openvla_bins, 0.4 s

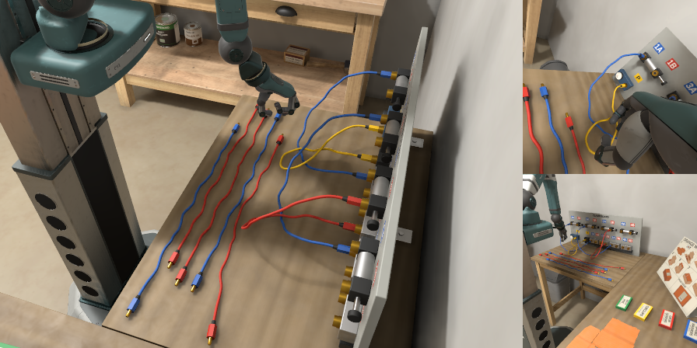R 40 -147 1193, -5 74 67, 99 -7 15, 12, tips 17 27 106, 17 67 108, 6 43 74. Base. Camera 874, 0 -71 -71

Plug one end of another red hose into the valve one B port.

124 132 146 164 167 150 33 128 128 128 128 128 128 128 128 128 128 128 128
